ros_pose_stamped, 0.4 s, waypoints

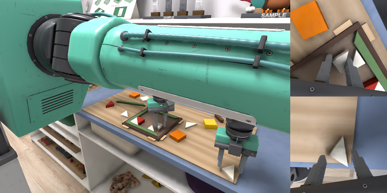R 367 -511 41, 0 0 -100, 20 -98 0, 50. L 436 -198 44, 0 1 -100, -70 72 1, 26. Base. Camera -138 -569 484, 72 57 -41, 61 -79 -2
right_pose: {position: {x: 0.3672, y: -0.5113, z: 0.0409}, orientation: {x: -0.995, y: -0.099, z: 0.000, w: 0.001}}
right_gripper: {position: 0.0497}
left_pose: {position: {x: 0.4356, y: -0.1982, z: 0.0442}, orientation: {x: -0.377, y: 0.926, z: 0.003, w: 0.001}}
left_gripper: {position: 0.0258}
base: {forward: 0.0000, left: 0.0000, turn_left: 0.000}

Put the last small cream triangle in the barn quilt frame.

right_pose: {position: {x: 0.3670, y: -0.5085, z: 0.0318}, orientation: {x: -0.995, y: -0.099, z: 0.000, w: 0.001}}
left_pose: {position: {x: 0.4363, y: -0.1980, z: 0.0384}, orientation: {x: -0.377, y: 0.926, z: 0.003, w: 0.001}}
left_gripper: {position: 0.0166}
